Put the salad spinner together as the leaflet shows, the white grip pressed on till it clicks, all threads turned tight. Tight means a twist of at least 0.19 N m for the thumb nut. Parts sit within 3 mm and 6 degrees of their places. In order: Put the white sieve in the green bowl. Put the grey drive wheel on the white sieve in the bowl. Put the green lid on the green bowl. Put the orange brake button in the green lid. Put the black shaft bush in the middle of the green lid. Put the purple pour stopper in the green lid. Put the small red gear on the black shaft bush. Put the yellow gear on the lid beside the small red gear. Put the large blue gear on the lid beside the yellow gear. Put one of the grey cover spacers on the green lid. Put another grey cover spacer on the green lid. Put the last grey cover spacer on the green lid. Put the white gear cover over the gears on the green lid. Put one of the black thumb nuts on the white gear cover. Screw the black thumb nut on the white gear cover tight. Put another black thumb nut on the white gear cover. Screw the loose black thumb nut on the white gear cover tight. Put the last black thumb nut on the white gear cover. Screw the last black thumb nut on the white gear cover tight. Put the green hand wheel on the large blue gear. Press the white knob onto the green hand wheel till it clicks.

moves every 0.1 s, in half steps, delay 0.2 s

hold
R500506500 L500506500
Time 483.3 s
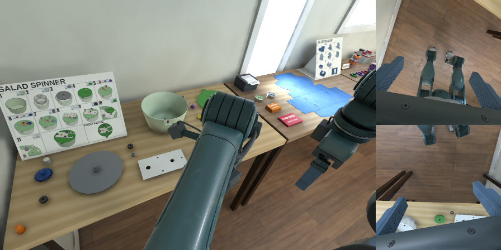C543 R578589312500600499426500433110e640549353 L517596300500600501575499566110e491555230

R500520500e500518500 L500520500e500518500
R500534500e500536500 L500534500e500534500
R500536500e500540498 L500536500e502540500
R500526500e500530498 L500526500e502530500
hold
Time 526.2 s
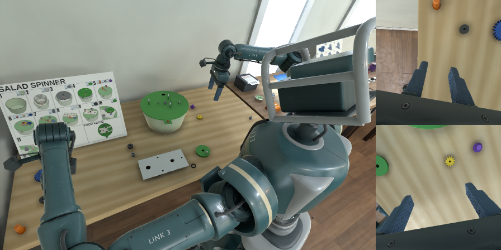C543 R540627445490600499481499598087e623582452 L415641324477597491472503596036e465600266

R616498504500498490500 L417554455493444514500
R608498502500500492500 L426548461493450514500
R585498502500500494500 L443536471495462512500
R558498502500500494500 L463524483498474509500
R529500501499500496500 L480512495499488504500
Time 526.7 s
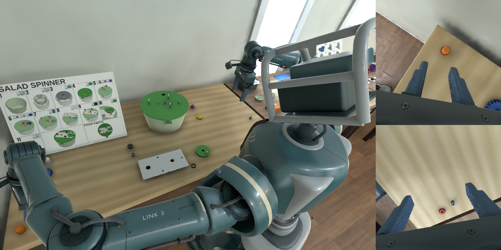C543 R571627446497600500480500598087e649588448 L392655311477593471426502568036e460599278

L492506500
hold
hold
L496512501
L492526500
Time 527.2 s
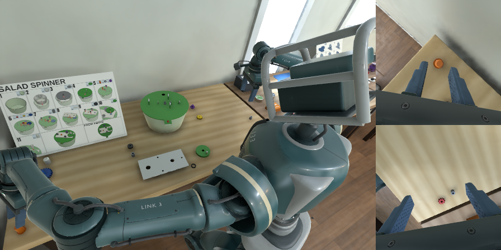C543 R581626447500600500480500598087e655590445 L385659308478591466416500555036e458600284

L490536494
L490538486
L492534485
L493526489
L495514497
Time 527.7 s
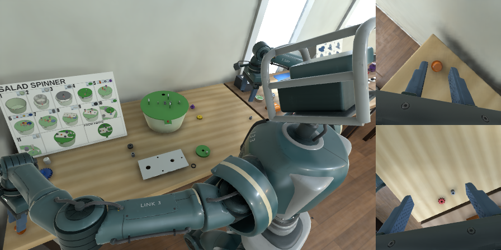C543 R581626447500600500480500598087e654590446 L383665307478591466416500555036e458602286

hold
L500500500
hold
hold
hold
L500500500500500500464
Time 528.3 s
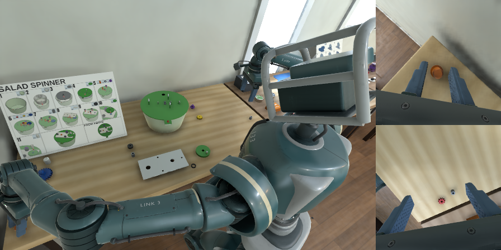C543 R581626446500600500480500598087e654590446 L382670305478591466416500555036e458603286

hold
hold
hold
hold
hold
L503490503
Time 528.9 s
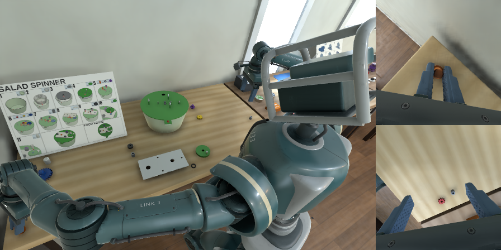C543 R581626446500600500480500598087e654590446 L382670305478591466416500555015e458603286

L507474511
L514456523
L524444537500504500500
L537444557500510500500
L552456576500518500500
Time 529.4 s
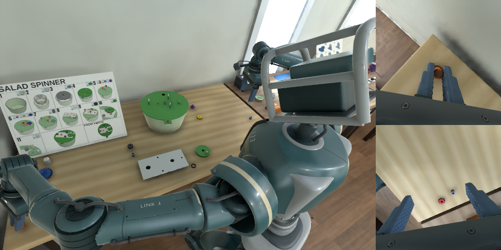C543 R581626446500600500480500598087e654590446 L383666306477591466417500555015e458602285

L562466592500524500500
L563468598500528498500e499480513
L564468599500528498500e498476523
L566468599500526498500e497478530
L566468599502526500500e497478536
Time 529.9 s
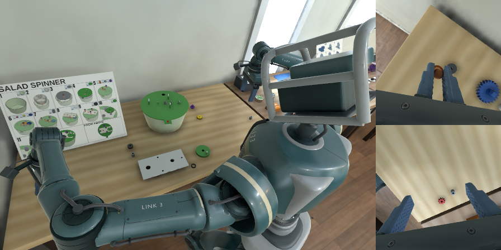C543 R581626446500600500480500598087e654590446 L397653327471591470427500569015e458597284

L564466599502526500500
L563466598500526500500
L566468599500526498500
L566468601500526498500
L566468599500526500500
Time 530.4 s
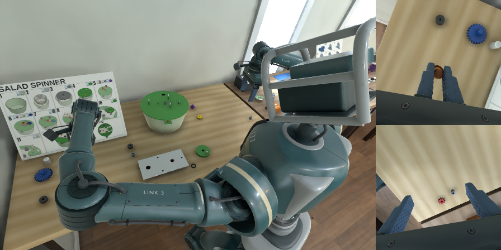C543 R581626446500600500480500598087e654590446 L412645351466591477444500583015e458591294

L566468599500528500500
L566470599502530500500
L566472601502532500500e516476572
L567476603500536500500e520476573
L567480603500534500500e525480574
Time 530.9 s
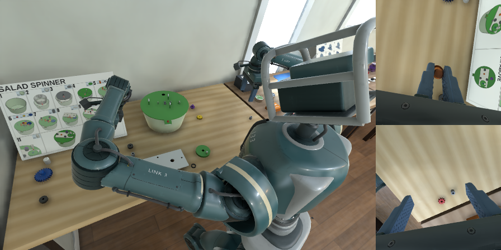C543 R581626446500600500480500598087e654590446 L430636377462591486466500594015e459585312

L569484602500528500500
L569490602502522500500
L569494602502520500500
L569498602500522500500
L569500604500524500500
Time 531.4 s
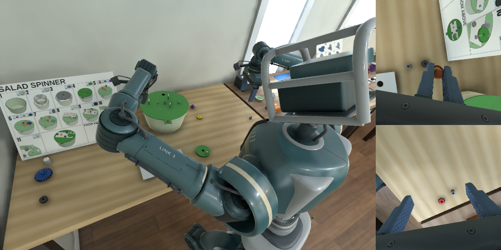C543 R581626446500600500480500598087e654590446 L450631406459591498495500600015e466581333

L568504600500524500500
L565508595502524500500
L555508581502522501500
L539506558500516502500
L523502535500510500500
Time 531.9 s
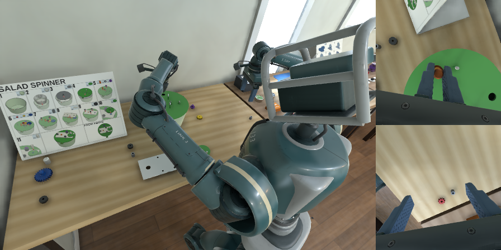C543 R581626447500600500480500598087e654590446 L468631433460592506516500599015e480583355

L510502514
hold
hold
hold
hold
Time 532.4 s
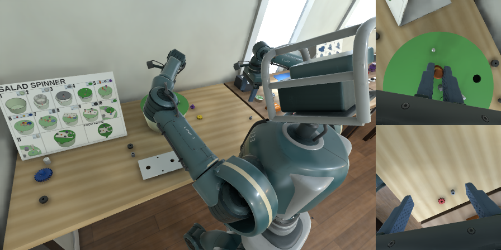C543 R581626447500600500480500598087e654590446 L474632441461591509524500597015e487585361

L505506503
L508512506
L508512506
hold
L500504500
L498508500
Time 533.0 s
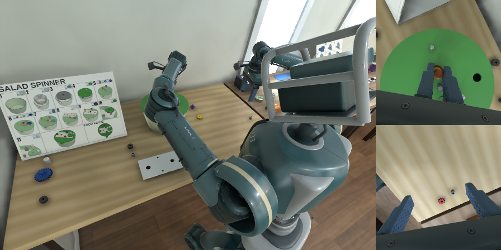C543 R581626447500600500480500598087e654590446 L475634442461591509524500597015e487586362

L498514500
L500512500
L500508500
hold
hold
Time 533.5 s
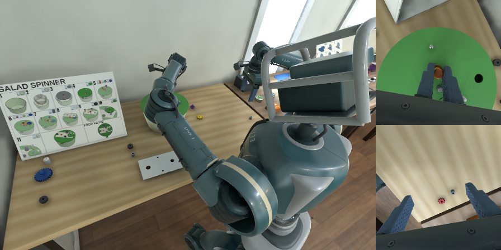C543 R581626447500600500480500598087e654590446 L475637442461591509524500597015e487587363

hold
L500506500
L500512500
L500516500
L500514500
L500508500
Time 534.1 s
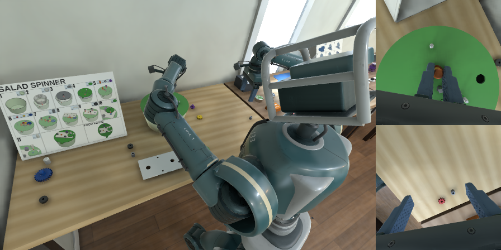C543 R581626446500600500480500598087e654590446 L475638442461591509524500597015e487588363

L500504500500500500510
hold
hold
hold
L500496500
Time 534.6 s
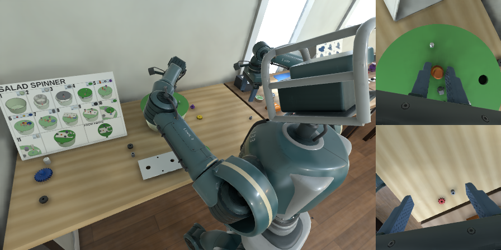C543 R581626447500600500480500598087e654590446 L474640442461591509524500597025e486589363

L500482500
L501464498
L509446487
L518440473499498496500
L535456444500496490500
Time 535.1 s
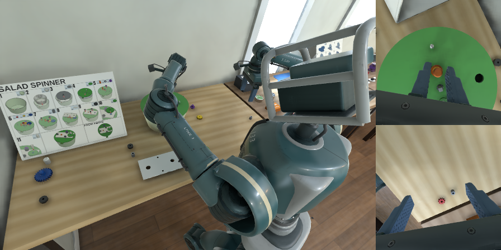C543 R581626447500600500480500598087e654590446 L475635442461591509524500597025e487587362

L552480419499494486515
L559502405497494486500
L563516404497494486500e455490443
L563536406496492484500e458502449
L560550409496492483500e462512454
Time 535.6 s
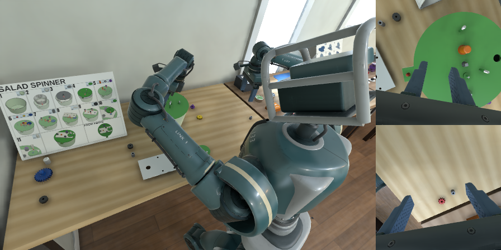C543 R581626446500600500480500598087e654590446 L485628426468594508521499598037e478580351

L557560414495492481500
L555564416498492482500
L557566416498492482500
L555564416496492484500
L555564416496494484500
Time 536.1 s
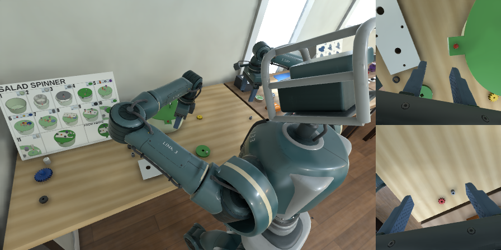C543 R581626447500600500480500598087e654590446 L501641401482598504513499599040e468583339

L556562418496494484500
L553558423498494484500e484530475
L547552431499494486500e486524477
L536542446497496488500
L524528463498498492500
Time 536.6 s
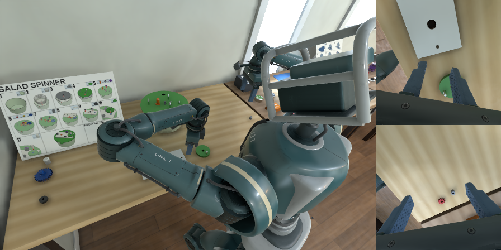C543 R581626446500600500480500598087e654590446 L515657380495600501508499600040e462592331

L512514481499498496500
L504504493
hold
hold
L502512501
L506528500
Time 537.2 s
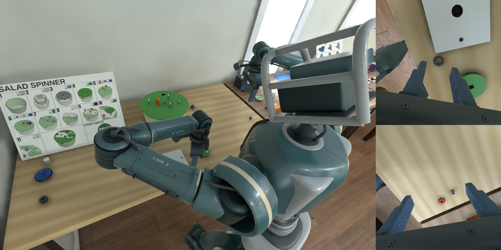C543 R581626446500600500480500598087e654590446 L520662373500600500505500600040e461595329

L506540500
L502544501
L500538500
L500530500
L500516500
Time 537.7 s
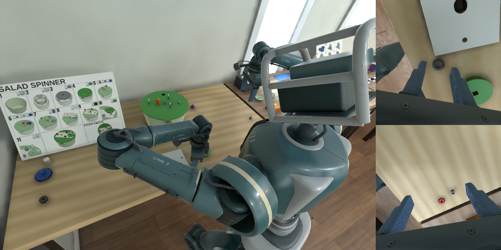C543 R581626447500600500480500598087e654590446 L521670374500600500506500600040e461600331

hold
hold
L500502500500500500460
hold
hold
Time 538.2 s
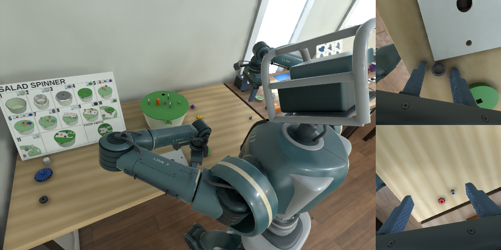C543 R581626446500600500480500598087e654590446 L521673374500600500506500600040e461602331

hold
hold
hold
L500490498
L500474498
L495450505500498500500
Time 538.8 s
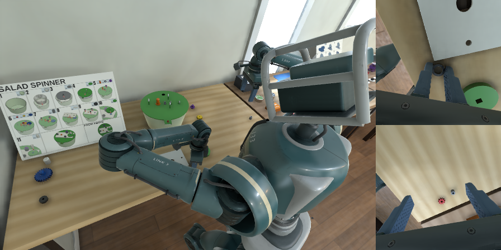C543 R581626447500600500480500598087e654590446 L521673374500600501505499600021e461602331

L484432512500494500500
L464428528500482500500e499454478
L439432544500470500500e498460474
L421436557498460500500
L416438560500458500500
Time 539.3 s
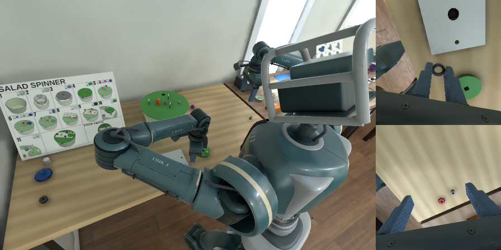C543 R581626446500600500480500598087e654590446 L517661376500600501500499600021e461595328

L416440560500458502500
L416438560500458502500
L416440560500460502500
L417440562500460502500
L420442559500460502500
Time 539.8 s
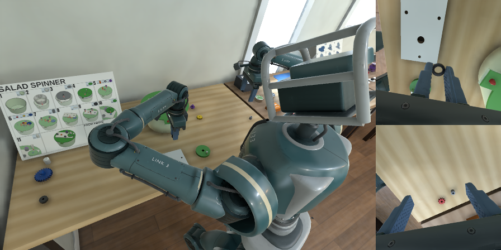C543 R581626446500600500480500598087e654590446 L496644391500600500463500593021e461588325

L421442557500460502500e520474532
L434452547502468501500e520476530
L451464535502476501500
L470480520500486502500
L488492509
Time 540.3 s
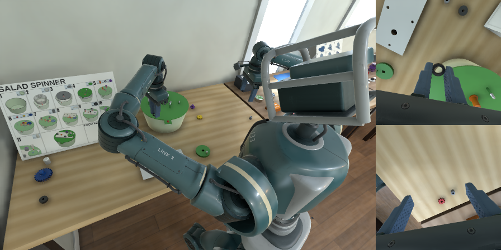C543 R581626447500600500480500598087e654590446 L477630405500600500436501577021e465583332

hold
L500500500
hold
B501502495
B504505482
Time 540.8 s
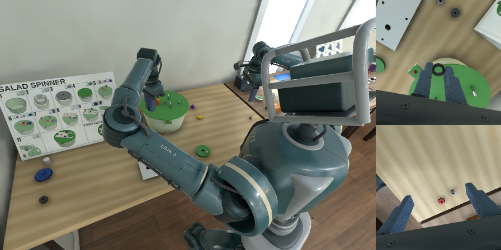C543 R581626446500600500480500598087e654590446 L472626409500600500429500571021e467582334

B508510463
B512514448
B515516439
B515516439
B513514447
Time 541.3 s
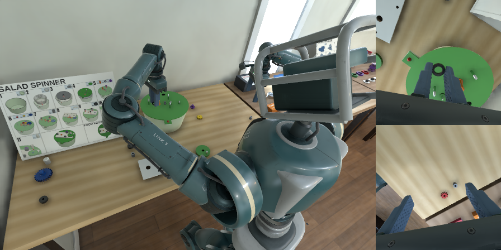C543 R587626446500600500489500599087e660590439 L475626419500600500436500577021e463582345

B509510462
B504505481
hold
hold
hold
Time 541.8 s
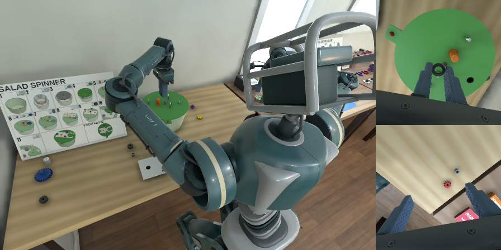C543 R597626445500600500506500600087e668590425 L482626436500600500450500587021e458582366

hold
L502510508
L504522516
L506538525
L508544531
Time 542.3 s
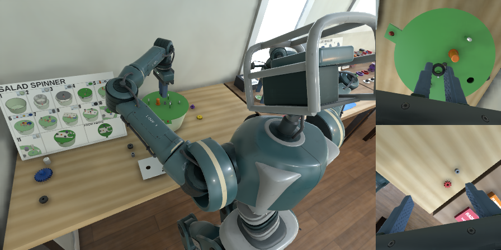C543 R597626445500600500506500600087e668590426 L482627437500600500450500586021e459582366

L507540529
L505530521
L503516512
hold
hold
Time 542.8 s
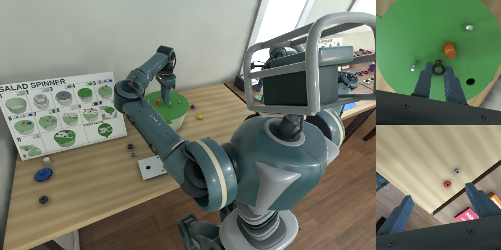C543 R597626445500600500506500600087e668590425 L484637443500600500450500586020e462587371

hold
L501508498
L501518498
hold
L500506500
hold
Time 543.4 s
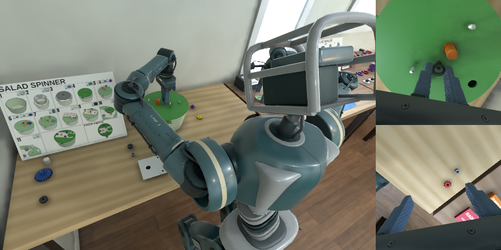C543 R597626445500600500506500600087e668590425 L484639443500600500450500586020e462588371

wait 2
L498502500
L498510500
L500516500
L500520500
L500518500
L500512500
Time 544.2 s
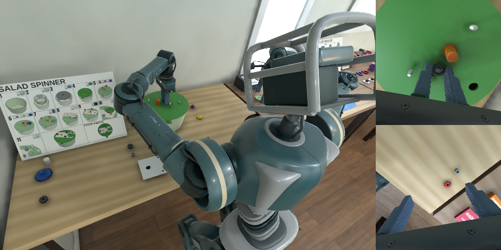C543 R597626445500600500506500600087e668590425 L484641443500600500450500586020e461589372

hold
hold
L500500500500500500511
hold
hold
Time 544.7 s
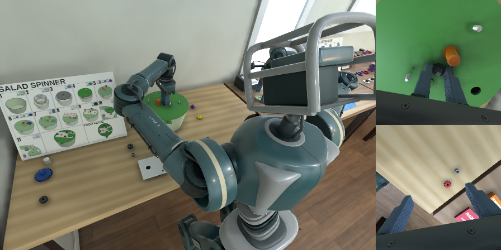C543 R597626445500600500506500600087e668590425 L484644443500600500450500586021e461590372

hold
L500498500
L500484500
L500464500
L505440503
L510426508500504500500
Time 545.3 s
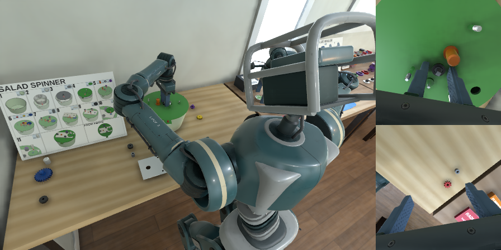C543 R597626445500600500506500600087e668590425 L484643443500600500449500586032e461590372

L528436520499520504500
L546458534499538511504
L564472548498554515500
L574474556496562517500
L578484555496566517500
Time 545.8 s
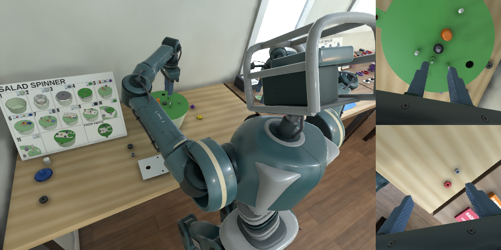C543 R597626445500600500506500600087e668590425 L489628447497600500462499593035e469583376

L573500554498566517500
L562520549502566516500
L552538545506566515500
L543558539508566515500
L537574534510566514500
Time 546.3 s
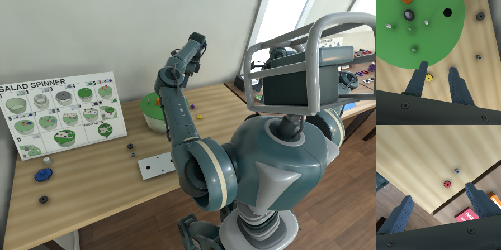C543 R597626445500600500506500600087e668590426 L508626461482598505519499598036e492583389

L534588529510566514500
L530594528510564514500
L527590524509558512500
L526578520508550508500
L518558516506538507500
